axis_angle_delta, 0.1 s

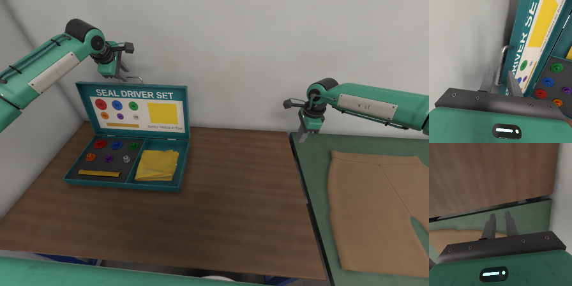R 685 -290 151, 0 0 -100, 100 -2 0, 20. L 791 419 331, 57 1 -82, -82 -1 -57, 29. Base. Head 5 47. Camera 135 8 682, 67 6 -74, 9 -100 0

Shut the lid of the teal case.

right position: 0.0 0.0 0.0
left position: 1.1 0.0 -1.1; rotation: 0.06 -0.02 1.00 0.1; gripper: 2.6
base: 0.0 0.0 0.0
head: 0.1 0.0
